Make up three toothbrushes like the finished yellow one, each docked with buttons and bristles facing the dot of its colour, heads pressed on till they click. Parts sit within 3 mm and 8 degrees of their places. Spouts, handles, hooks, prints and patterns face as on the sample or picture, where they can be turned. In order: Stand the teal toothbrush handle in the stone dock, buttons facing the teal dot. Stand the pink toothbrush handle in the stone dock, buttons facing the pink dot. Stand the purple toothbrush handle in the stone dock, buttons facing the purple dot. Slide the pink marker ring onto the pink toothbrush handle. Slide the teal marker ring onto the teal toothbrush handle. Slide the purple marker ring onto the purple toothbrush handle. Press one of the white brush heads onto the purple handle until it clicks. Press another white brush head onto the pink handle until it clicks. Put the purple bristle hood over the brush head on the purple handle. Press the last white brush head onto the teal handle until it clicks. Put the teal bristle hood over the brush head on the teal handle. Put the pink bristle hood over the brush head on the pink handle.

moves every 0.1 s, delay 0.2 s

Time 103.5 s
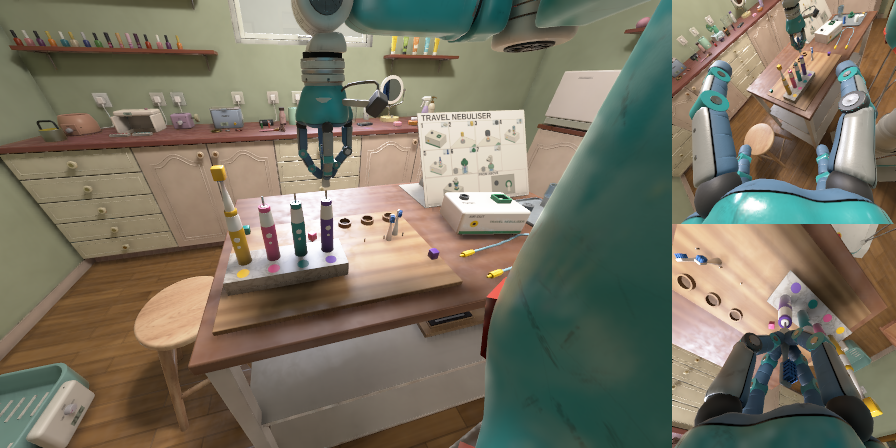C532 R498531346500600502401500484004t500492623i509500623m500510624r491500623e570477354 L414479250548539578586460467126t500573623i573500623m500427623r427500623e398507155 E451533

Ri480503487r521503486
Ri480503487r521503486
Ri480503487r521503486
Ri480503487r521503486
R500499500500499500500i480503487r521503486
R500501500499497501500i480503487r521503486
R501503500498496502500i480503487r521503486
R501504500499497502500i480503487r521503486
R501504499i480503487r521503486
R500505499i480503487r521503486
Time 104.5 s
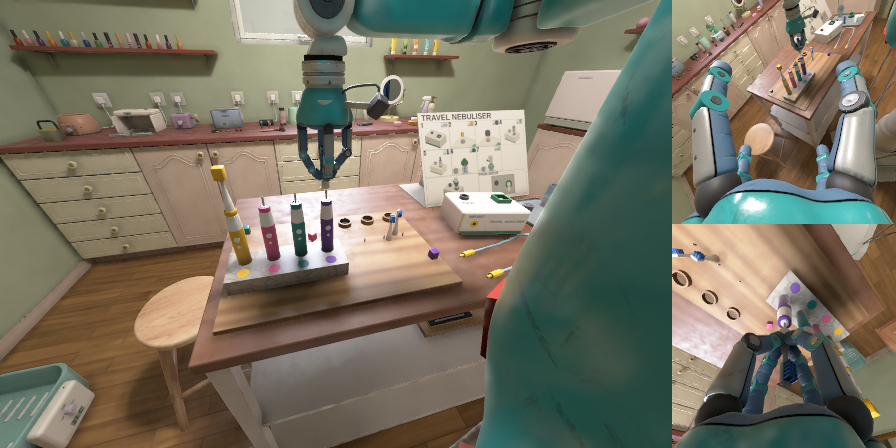C532 R498532346499600500402499481004t500492623i509500623m500510624r491500623e571477353 L414479250548539578586460467126t500573623i573500623m500427623r427500623e398507155 E451533

R500505499i480503487r521503486
R501504499t500512493i480504487r521503486
R501505499i480504487r521504486
R501507499i480504487r521504486
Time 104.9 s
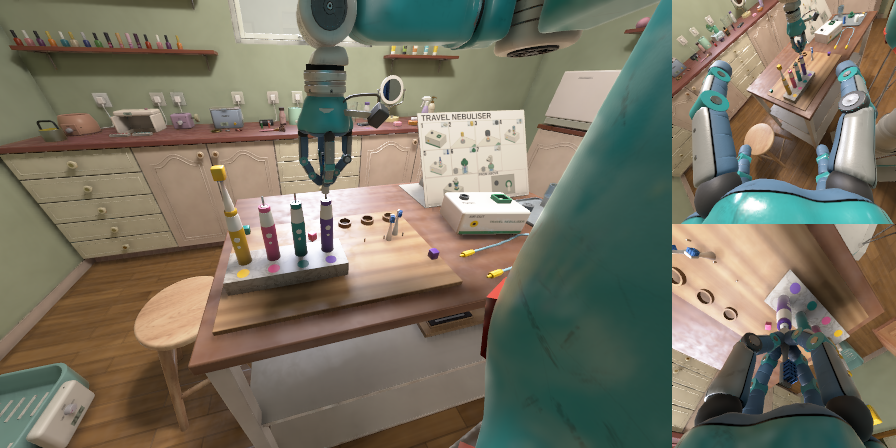C532 R497534346498600500402498480004t500492623i509500623m500510623r491500623e571478353 L414479250548539578586460467126t500573623i573500623m500427623r427500623e398507155 E451533

R501508500i480504487r521504486
R501506500i480504487r521504486
R501507499i480504487r521504486
R501509499i480504487r520504486
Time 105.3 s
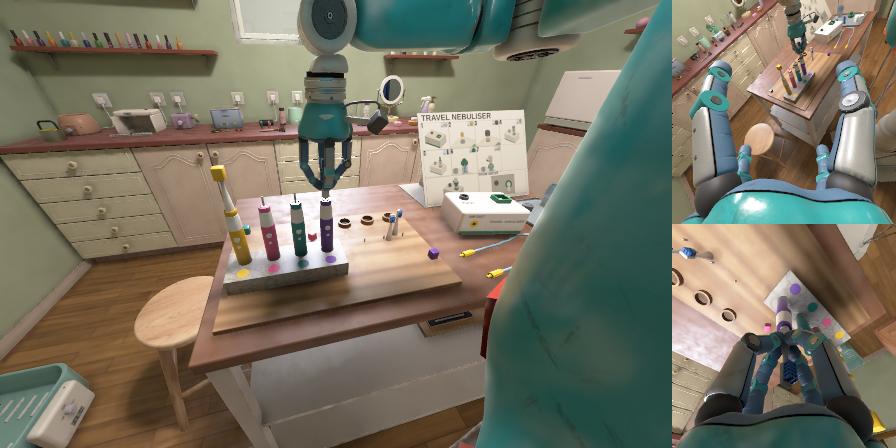C532 R497536346497600500402498480004t500492623i509500623m500510623r491500623e571479353 L414479250548539578586461467126t500573623i573500623m500427623r427500623e398507155 E451533

R501511500i480504487r520504486
R501499501500500500500i480504487r520504487
Rt500514491m500477486r520500487
R500497500500500500500
